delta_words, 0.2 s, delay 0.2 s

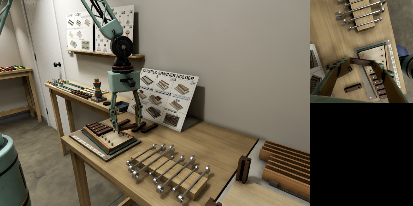R -130 389 799, 1 100 -1, -91 1 -42, 89. Base. Camera 481, 0 34 94, 100 1 0

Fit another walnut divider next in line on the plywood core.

R left 60 near 3 ccw 17 tipleft 1 close 10 B500500500
